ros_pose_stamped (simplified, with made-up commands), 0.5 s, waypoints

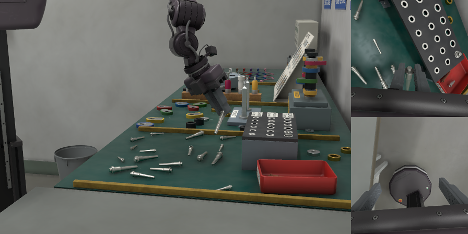R 404 -215 1004, 0 0 -100, -41 -91 0, 110. L 386 521 1044, 23 46 -86, 93 17 34, 17. Base. Camera 1348 -226 1311, -83 51 -23, 53 85 -1
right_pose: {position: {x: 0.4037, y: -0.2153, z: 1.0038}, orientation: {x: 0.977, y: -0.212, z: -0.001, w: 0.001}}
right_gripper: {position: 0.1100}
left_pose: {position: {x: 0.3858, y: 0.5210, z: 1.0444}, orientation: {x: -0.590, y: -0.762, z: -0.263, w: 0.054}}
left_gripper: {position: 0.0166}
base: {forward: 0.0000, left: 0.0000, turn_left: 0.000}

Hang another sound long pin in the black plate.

right_pose: {position: {x: 0.4038, y: -0.2152, z: 1.0037}, orientation: {x: 0.977, y: -0.212, z: -0.002, w: 0.001}}
left_pose: {position: {x: 0.4885, y: 0.6017, z: 1.0920}, orientation: {x: -0.655, y: -0.591, z: -0.403, w: 0.245}}
left_gripper: {position: 0.0000}
base: {forward: 0.0000, left: 0.0001, turn_left: 0.000}
